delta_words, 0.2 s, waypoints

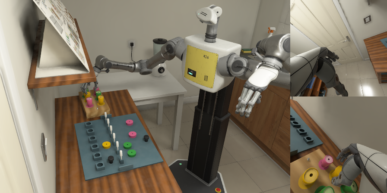R -378 893 1642, -3 100 -3, -79 -4 -61, 61, tips 12 12 134, 25 89 135, 6 89 135, -11 43 71. L 385 474 786, 0 100 0, 73 0 68, 104, tips 9 10 133, 25 -112 135, 7 -113 135, -11 -113 131. Base. Camera 1901, 1 49 87, 100 -2 0

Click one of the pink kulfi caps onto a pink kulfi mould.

R right 42 up 1 near 30 ccw 6 tipright 1 open 1t500500500i501501500r500500501 L down 1 near 1 tipaway 0 B500500500
